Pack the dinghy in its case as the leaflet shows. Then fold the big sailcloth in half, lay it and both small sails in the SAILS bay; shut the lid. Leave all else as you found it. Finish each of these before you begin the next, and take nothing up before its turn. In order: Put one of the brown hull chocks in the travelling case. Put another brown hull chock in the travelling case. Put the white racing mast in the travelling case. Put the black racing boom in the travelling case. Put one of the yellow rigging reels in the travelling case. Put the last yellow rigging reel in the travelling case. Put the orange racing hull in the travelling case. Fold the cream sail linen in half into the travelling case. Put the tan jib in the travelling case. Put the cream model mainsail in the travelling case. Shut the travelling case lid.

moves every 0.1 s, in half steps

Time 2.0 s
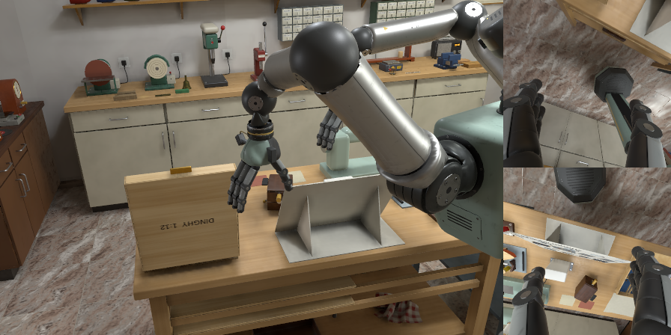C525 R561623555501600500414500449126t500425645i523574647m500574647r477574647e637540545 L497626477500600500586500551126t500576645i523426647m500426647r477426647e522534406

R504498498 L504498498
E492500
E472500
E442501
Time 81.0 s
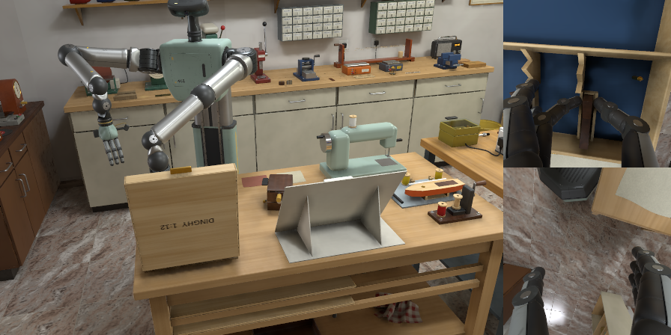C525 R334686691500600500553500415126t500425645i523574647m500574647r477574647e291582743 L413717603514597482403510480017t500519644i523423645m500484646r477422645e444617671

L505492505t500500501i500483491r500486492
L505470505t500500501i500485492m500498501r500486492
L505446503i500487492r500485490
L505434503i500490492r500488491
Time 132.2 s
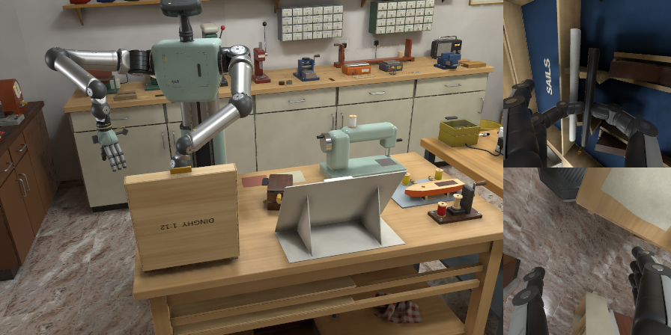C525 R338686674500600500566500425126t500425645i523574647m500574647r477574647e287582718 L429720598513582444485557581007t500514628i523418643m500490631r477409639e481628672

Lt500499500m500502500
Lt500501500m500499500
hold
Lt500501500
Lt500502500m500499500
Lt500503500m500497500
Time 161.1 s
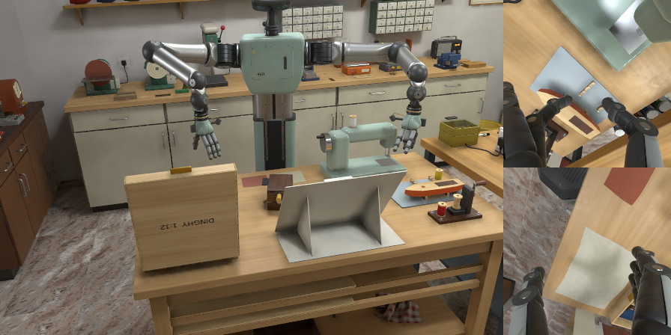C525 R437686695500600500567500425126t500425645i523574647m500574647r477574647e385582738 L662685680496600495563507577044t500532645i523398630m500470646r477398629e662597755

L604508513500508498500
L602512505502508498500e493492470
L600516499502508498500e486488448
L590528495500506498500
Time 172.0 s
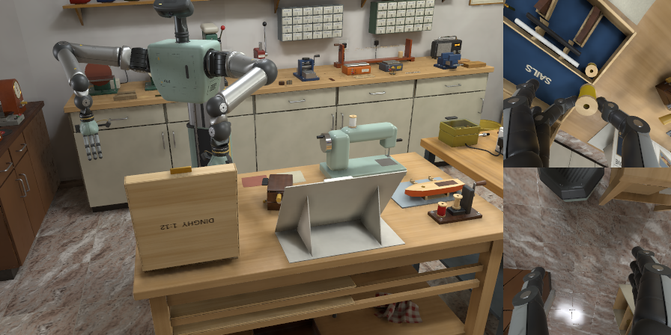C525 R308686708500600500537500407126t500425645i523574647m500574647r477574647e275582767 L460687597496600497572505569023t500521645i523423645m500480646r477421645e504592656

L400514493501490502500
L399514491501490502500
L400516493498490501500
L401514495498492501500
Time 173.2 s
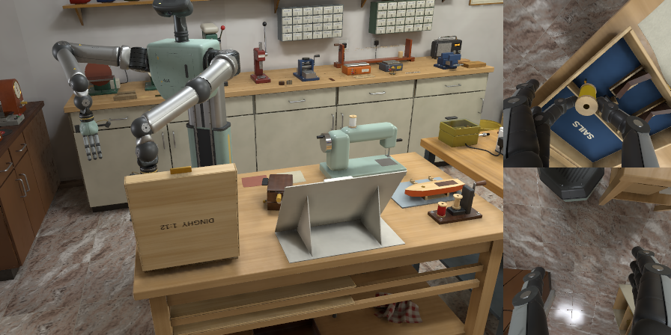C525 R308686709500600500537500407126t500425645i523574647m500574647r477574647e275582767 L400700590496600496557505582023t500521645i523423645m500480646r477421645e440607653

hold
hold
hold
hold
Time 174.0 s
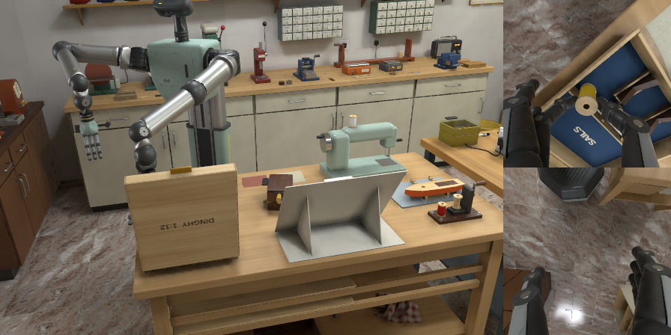C525 R308686709500600500537500407126t500425645i523574647m500574647r477574647e275582767 L398704589496600496556506583023t500521645i523423645m500480646r477421645e436610654

L503504501
L503504503
L505514507
L506522509
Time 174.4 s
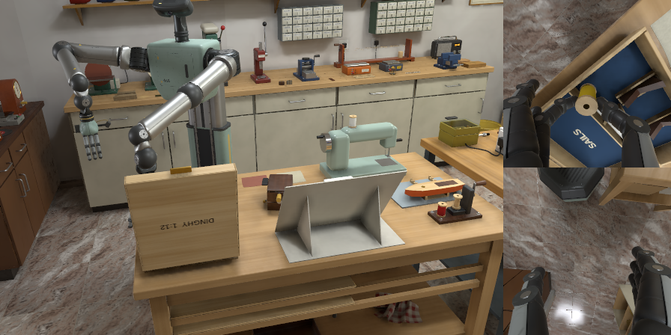C525 R308686709500600500537500407126t500425645i523574647m500574647r477574647e275582767 L398705588495600496555506583023t500521645i523423645m500480646r477421645e433612656

L505522507
L504520505
L505522507
L506516504
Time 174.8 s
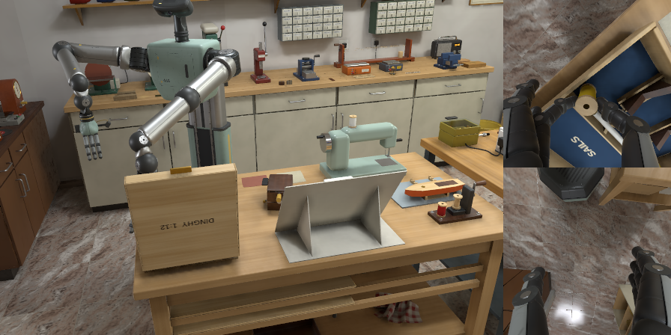C525 R308686709500600500537500407126t500425645i523574647m500574647r477574647e275582767 L398711589495600496555506583023t500521645i523423645m500480646r477421645e430617659

L504504505
hold
hold
hold
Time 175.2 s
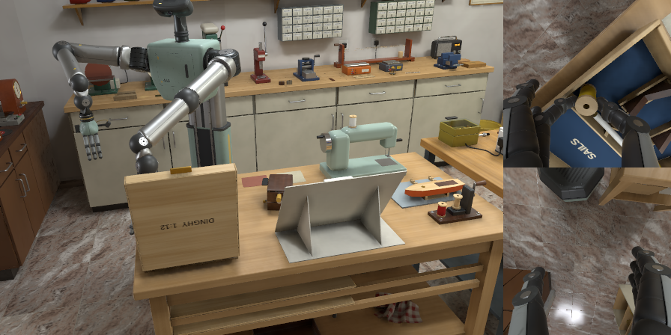C525 R308686709500600500537500407126t500425645i523574647m500574647r477574647e275582767 L398712588495600496555506583023t500521645i523423645m500480646r477421645e430618659

hold
L505498507500500500500t500492497m500512496
Lt500497499m500504499
Lt500501500m500499500
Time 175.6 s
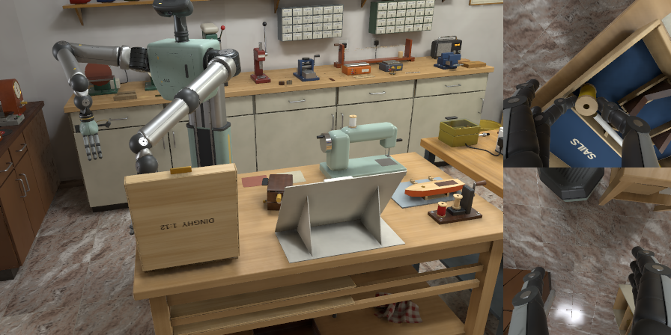C525 R308686709500600500537500407126t500425645i523574647m500574647r477574647e275582767 L398713588496600496555506583024t500521645i523423645m500480646r477421645e430618659

hold
Lt500501500
Lt500501500m500500499
Lt500503500m500498500
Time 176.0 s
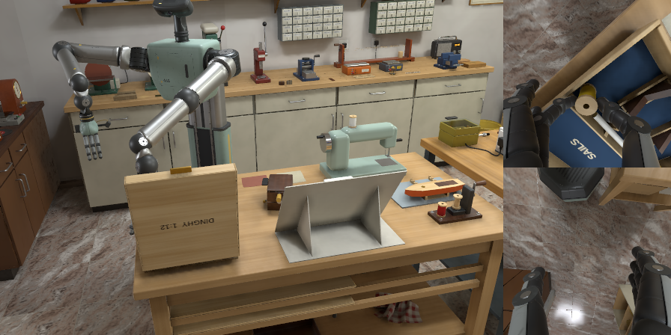C525 R308686709500600500537500407126t500425645i523574647m500574647r477574647e275582767 L398713588496600496555506583027t500523645i523423645m500478646r477421645e430618659

Lt500507500i500492496m500494500r500492496
Lt500506500i500486492r500486492
Lt500504500i500486492m500497500r500486492
L504492505i500487492m500497501r500489493
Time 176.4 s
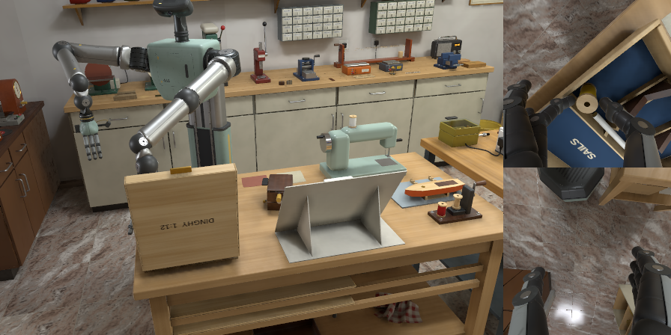C525 R308686709500600500537500407126t500425645i523574647m500574647r477574647e275582767 L398713589496600496555506583036t500528645i523414641m500475646r477412640e430618659

L504472505i500490494r500492494
L504448505i500492494m500499500e522462480
L504436505i500493494r500495495e537448474
L507436506r500495496e534450478
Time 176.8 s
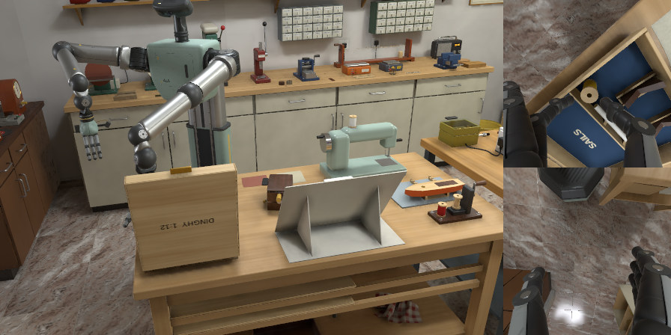C525 R308686709500600500537500407126t500425645i523574647m500574647r477574647e275582767 L397704588495600495555506583038t500529645i523402633m500473647r477402633e435610655

L507434508i500496496
L505430507
L504424505r500496496
L504424505r500497497
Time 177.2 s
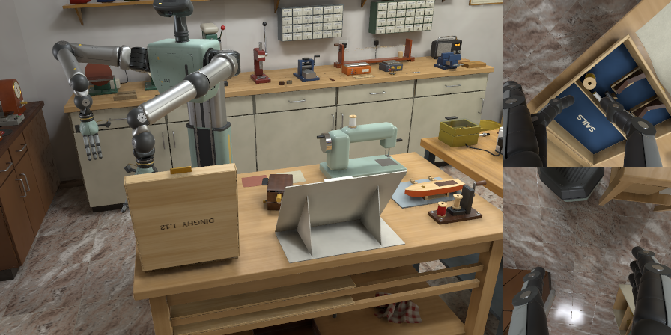C525 R308686709500600500537500407126t500425645i523574647m500574647r477574647e275582767 L398689588495600496555506583038t500529645i523402633m500473646r477400631e442599652

L504450505i500496496
L504482505r500496497
L504498505
Lr500498498
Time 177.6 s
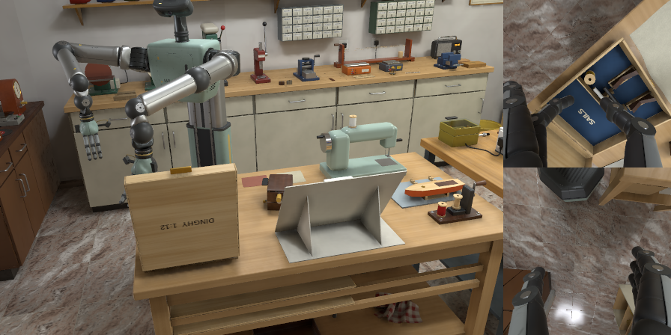C525 R308686709500600500537500407126t500425645i523574647m500574647r477574647e275582767 L398682589495600496555506583038t500529645i523402634m500473646r477398630e442595652

Li500496496
B498504501
B494511502
B490518503
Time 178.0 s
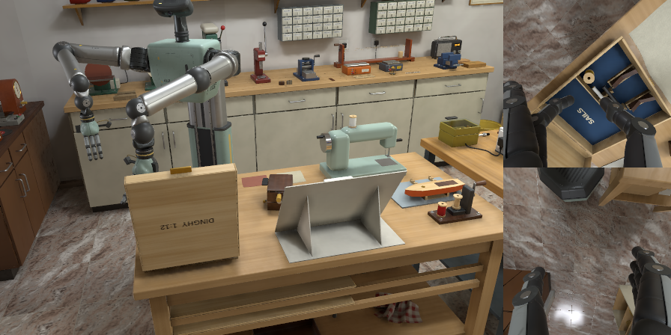C525 R309686708501600500537500407126t500425645i523574647m500574647r477574647e278582767 L399682589496600496555506584038t500529645i523403634m500473646r477397629e445595652

B486525505
Li500496497 B482532507
B478538509
B475544510
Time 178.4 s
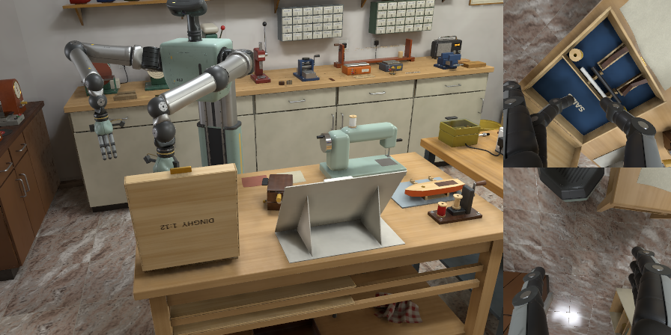C525 R328686708500600500539500408126t500425645i523574647m500574647r477574647e293582765 L420682590496600496553506585038t500529645i523402633m500473646r477397629e464595654

Li500496496 B473549510
B470553511
Li500496497 B468556512
B467558513
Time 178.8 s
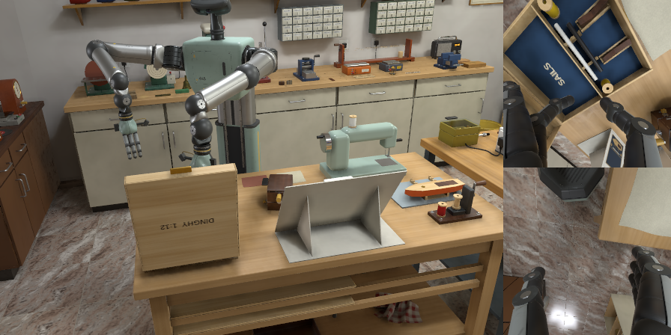C525 R352686707500600500542500409126t500425645i523574647m500574647r477574647e320582764 L448682592496600496550506586038t500529645i523401632m500473646r477397629e494595658

B466559513
Li500499499 B466560513
B467560512
B467559513
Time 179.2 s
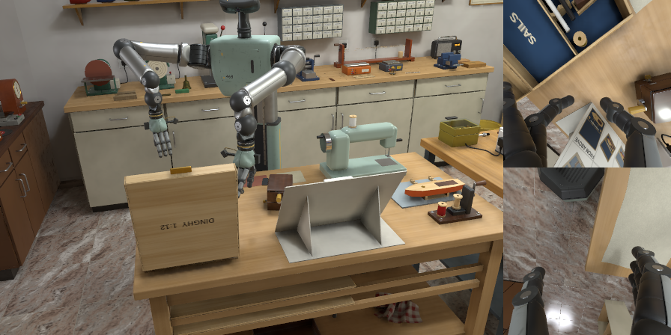C525 R389686708500600500546500411126t500425645i523574647m500574647r477574647e351582763 L490682598496600496546506588038t500529645i523397629m500473646r477397629e528595665

B468556512
B470552511
B472548510
B475543510
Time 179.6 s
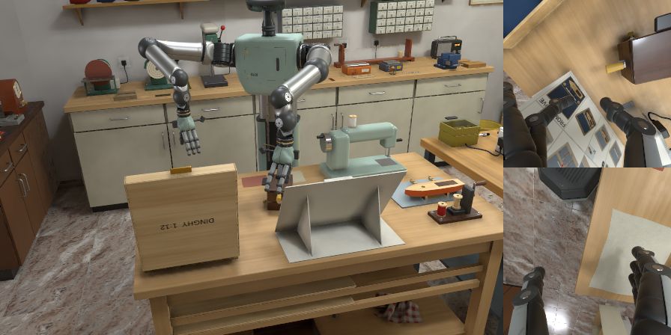C525 R419686710500600500549500413126t500425645i523574647m500574647r477574647e378582764 L524682603496600495543506590038t500529645i523398629m500473646r477397629e559596672

B479538508
B483532507
B486525505
B490517504
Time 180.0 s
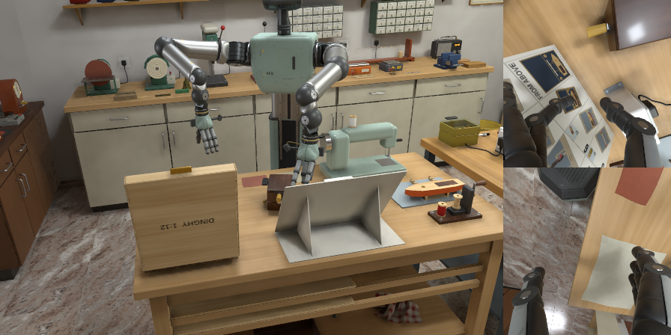C525 R437686712500600500551500414126t500425645i523574647m500574647r477574647e395582765 L544683607496600495541506591038t500529645i523398629m500473646r477397629e577596676

B494510502
hold
hold
hold
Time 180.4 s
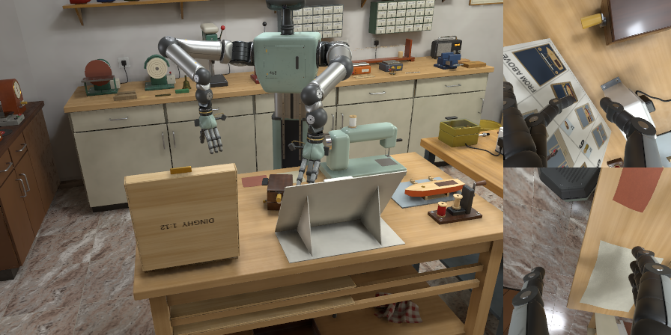C525 R440686712500600500551500414126t500425645i523574647m500574647r477574647e398582765 L547682608496600495541506591038t500529645i523398629m500473646r477397629e581596677

hold
hold
hold
L503498505t500504502i500502502m500496502r500502502
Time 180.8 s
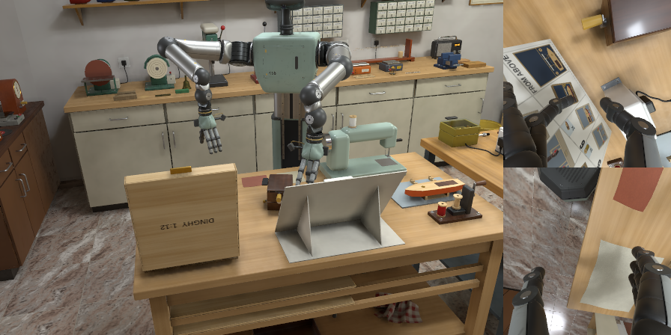C525 R440686712500600500551500414126t500425645i523574647m500574647r477574647e398582765 L547682608496600495541506591038t500529645i523398629m500473646r477397629e581595677

Lt500517505i500510508m500484504r500510508
Lt500531504i500520514m500469504r500520514
Lt500541499i500524515m500465500r500523514
Li500520510m500468496r500520510
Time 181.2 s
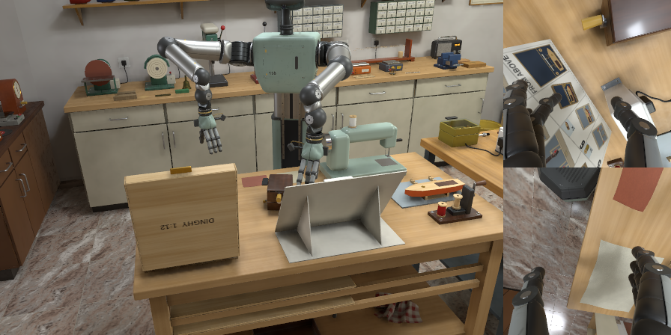C525 R439686712500600500551500414126t500425645i523574647m500574647r477574647e398582765 L547682608496600495541506591090t500554650i523414641m500446651r477414641e581596677

Lt500520496r500512506
Lt500511496
Lm500496499
L505498505t500503498i500502500m500500499r500502500
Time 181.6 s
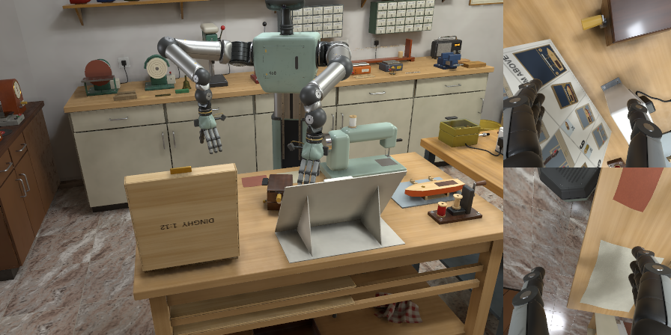C525 R440686712500600500551500414126t500425645i523574647m500574647r477574647e398582765 L547682608496600495541506591126t500573646i523426646m500427647r477425647e581596677

L536500512500518500500t500498499i500505500m500504500r500505500
L578502525500542498500t500494500i500508500m500508500r500508500
L606502533500554498500t500491500i500510500m500510500r500510500
L612502534502556500500t500490500i500510500m500510500r500510500
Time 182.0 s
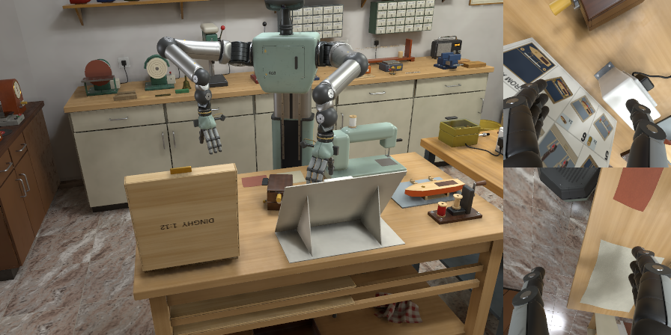C525 R439686712500600500551500414126t500425645i523574647m500574647r477574647e398582765 L560683612497600496563505577116t500569645i523434647m500434647r477434647e600593677

L608500533502556500500t500491500i500510500m500510500r500511500
L604502534502556498500t500492500i500511500m500511500r500511500e580482519
L604500532502556498500t500494500i500505500m500504500r500509500e573480522
L604500532502556500500t500494500i500505500m500504500r500504500e569486525
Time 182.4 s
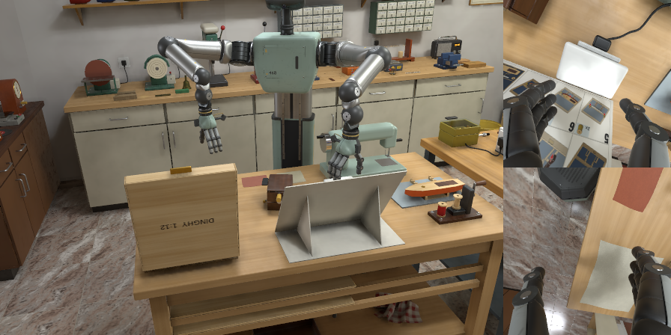C525 R440686712500600500551500414126t500425645i523574647m500574647r477574647e398582765 L584684619497600499590504544095t500559646i523446647m500446647r477446647e620588681

L606500533502556500500t500495500i500501500m500499500r500499500e563488527
L608498531502556500500t500501500i500504500m500503500r500501500
L606498531502556500500t500502499i500502500m500501500
L604500532502556502500t500499499m500503500
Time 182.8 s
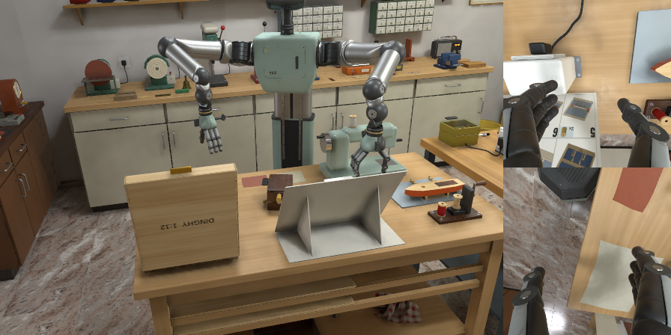C525 R440686712500600500551500414126t500425645i523574647m500574647r477574647e398582765 L607684626497600502600503502092t500557646i523449647m500447647r477448647e636586689

L604498532502558502500t500499499m500500499r500499500
L606498531502558502500t500494500i500503500m500502500r500502500
L606498531502556502500t500497500i500500501m500501500r500501500
L603498530500556502500t500497500i500501500m500502500r500501500
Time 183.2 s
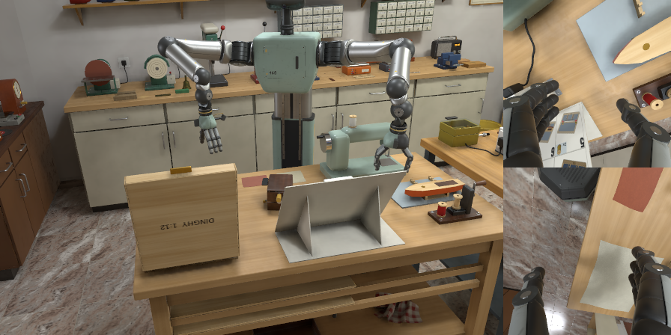C525 R440686712500600500551500414126t500425645i523574647m500574647r477574647e398582765 L630684633496600506591506460087t500554645i523450647m500449647r477449647e647585697

L601500530500558502500t500499500i500498500m500499500e533508527
L601504530500558502500i500499500m500499500e528518522
L601508530502556502500i500499500m500499500e520520516
L599512531502554502500e515522511
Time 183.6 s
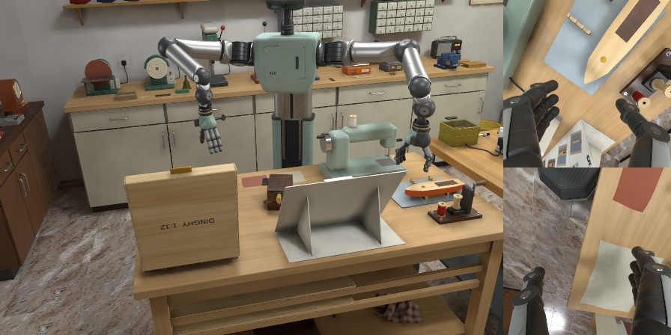C525 R440686712500600500551500414126t500425645i523574647m500574647r477574647e398582765 L653685639497600508566508425087t500553645i523449647m500449647r477449647e654588703

L599518529501554504500
L599526531501554504500
L586536528501548504500e494532493
L566546520500540502500e489546488
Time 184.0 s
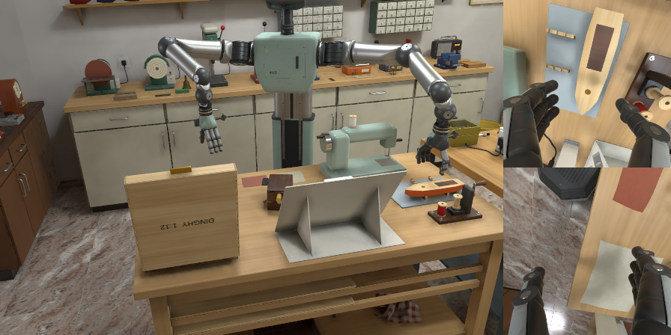C525 R440686712500600500551500414126t500425645i523574647m500574647r477574647e398582765 L672690645497599510535511407087t500553645i523449647m500448647r477449647e656593704

L540558515500524502500e486548483
L518564508500510500500e481546482
L505546503
L499518504
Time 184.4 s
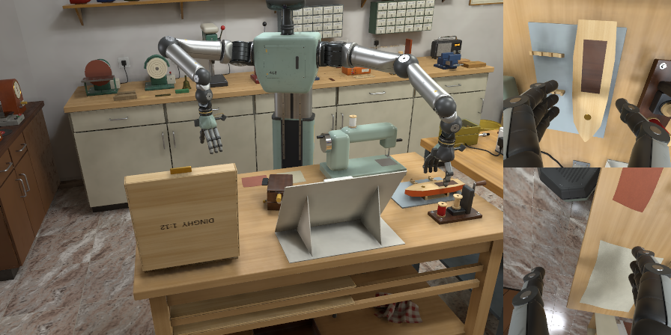C525 R440686712500600500551500414126t500425645i523574647m500574647r477574647e398582765 L680704647497599512520512403087t500553645i523449647m500448647r477449647e653602701

hold
hold
hold
hold
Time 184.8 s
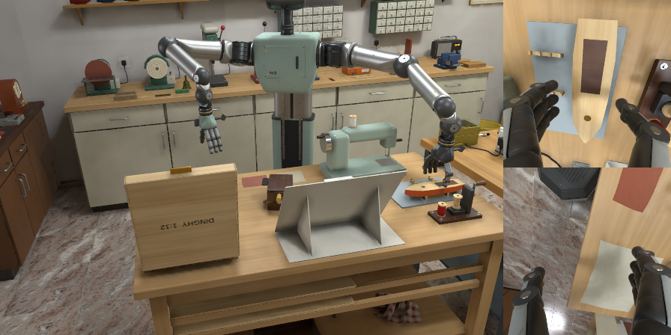C525 R440686712500600500551500414126t500425645i523574647m500574647r477574647e398582765 L680704647498599511521512403087t500553645i523449647m500448647r477449647e654602702

L496518501
L494536501500498500500
L494538501m500501500
L497530503e483534489
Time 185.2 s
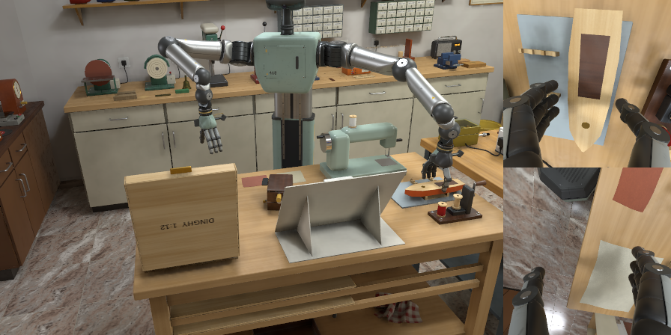C525 R440686712500600500551500414126t500425645i523574647m500574647r477574647e398582765 L680711647497599512521512403087t500553645i523449647m500449647r477449647e651606700

L499528504e485532489
L499526504
L498514502
hold
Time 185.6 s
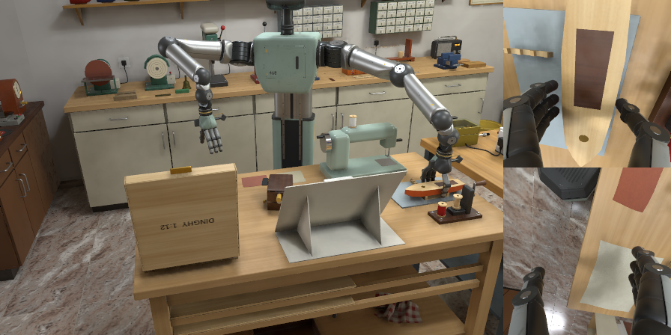C525 R440686712500600500551500414126t500425645i523574647m500574647r477574647e398582765 L680716647497599512521512403086t500553645i523449647m500449647r477449647e649611699

hold
Lt500498500i500501500m500502500r500501500
Lt500495500i500504500m500505500r500504500
Lm500505500
Lt500496500i500504500m500505500r500504500
Lt500497500i500505500m500505500r500504500
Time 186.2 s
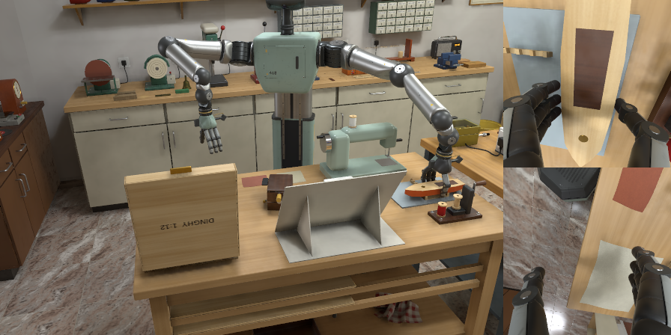C525 R440686712500600500551500414126t500425645i523574647m500574647r477574647e398582765 L680716647498599511521512403078t500549645i523452647m500454647r477452647e649611699

Lm500505500r500504500
Lt500498500i500505500m500505500r500505500
Lt500497500i500505500m500505500r500505500
Lt500496500i500505500m500505500r500505500
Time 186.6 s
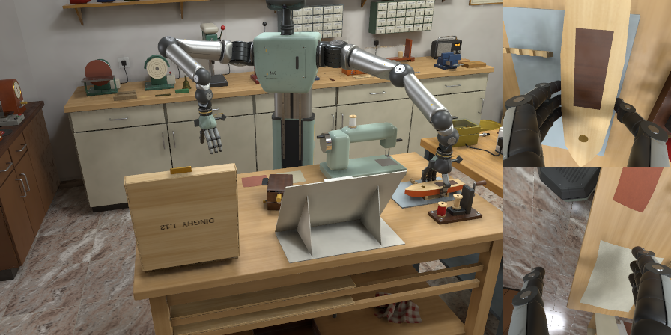C525 R440686712500600500551500414126t500425645i523574647m500574647r477574647e398582765 L680716647498599511521512403070t500547645i523457647m500459647r477457647e649611699

Lt500496500i500505500m500505500r500505500
Lt500496500i500505500m500505500r500505500
Lt500495500i500505500m500499500r500505500
Lt500495500i500505500m500499500r500505500
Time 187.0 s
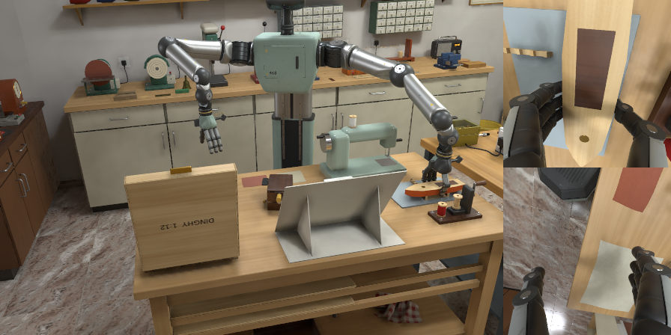C525 R440686712500600500551500414126t500425645i523574647m500574647r477574647e398582765 L680716647498599511521512403063t500543645i523463647m500462647r477463647e649611699

Lt500501500i500501500r500505500
Lt500495500i500503500m500504500r500503500
Lt500489499i500506499m500507499r500505499
Lt500483498i500508499m500509499r500507499
hold
Lt500483497i500509498m500509499r500509498
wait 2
Li500509499r500509499
hold
L499496504
hold
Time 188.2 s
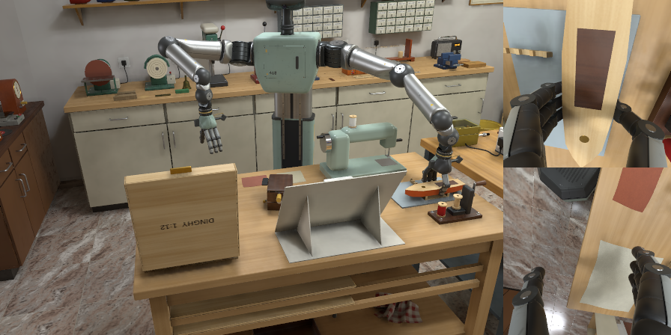C525 R440686712500600500551500414126t500425645i523574647m500574647r477574647e398582765 L680716647498599511521512403060t500541645i523464647m500464646r477464647e649611699

L497496505
hold
hold
L498470502
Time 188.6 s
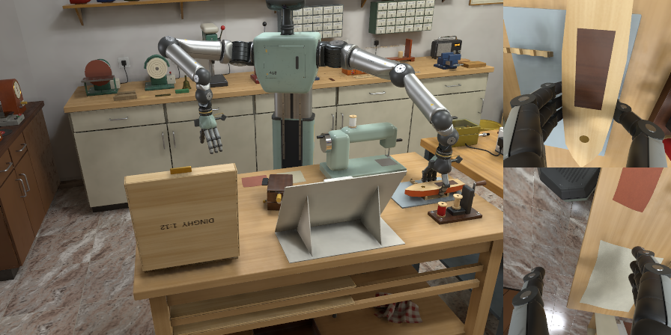C525 R440686712500600500551500414126t500425645i523574647m500574647r477574647e398582765 L679716647498599512521512403060t500541645i523464647m500464646r477464647e650611699

L498442502
L500432502
L499432504
L498428502
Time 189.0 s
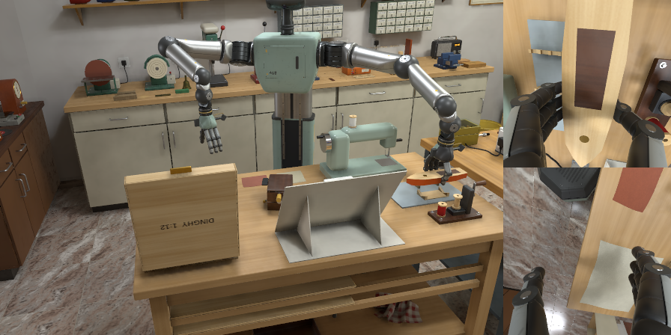C525 R440686712500600500551500414126t500425645i523574647m500574647r477574647e398582765 L680704647497599511521512403060t500541645i523464647m500464646r477464647e654603702

L498424500
L498418502
L498410502
L497408505e501454504
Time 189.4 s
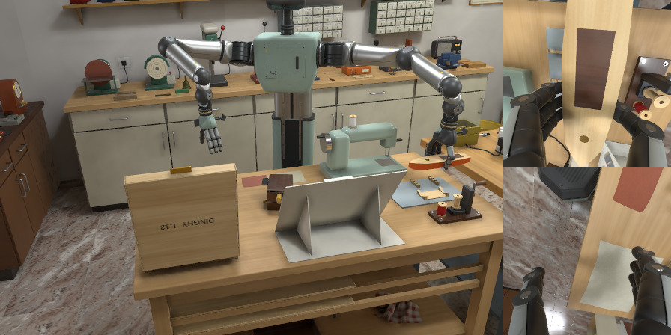C525 R440686712500600500551500414126t500425645i523574647m500574647r477574647e398582765 L680684647497599511521512403060t500541645i523464647m500464646r477464647e657595705

L497412503e494444499
L498446502e491462496
L498480502
hold
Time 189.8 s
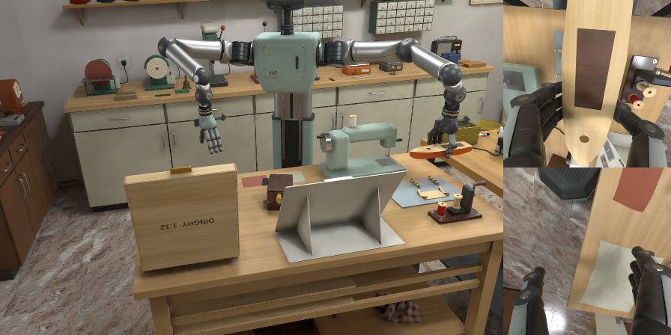C525 R440686712500600500551500414126t500425645i523574647m500574647r477574647e398582765 L679675647497599511522512403060t500541645i523464647m500464646r477464647e657587706

hold
hold
hold
B501498500
